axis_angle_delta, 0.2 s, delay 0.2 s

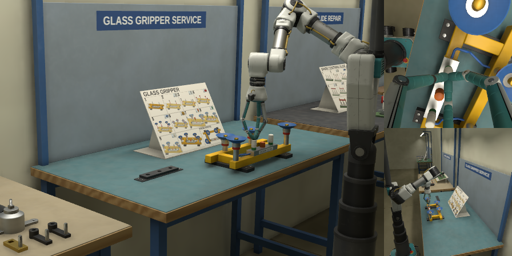R 403 72 118, 1 1 -100, 89 -45 0, 0, tips 0 -5 199, 4 3 199, -4 3 199. Base. Camera -278 2154 618, 41 -89 -21, -91 -42 2

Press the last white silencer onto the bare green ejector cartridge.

position: 0.1 -0.1 -1.2; rotation: -0.52 0.82 -0.22 0.3; gripper: 6.7; thumb: 0.0 3.6 -1.9; index: -4.3 -2.5 -2.9; middle: 4.3 -2.6 -2.8
base: 0.0 0.0 0.0
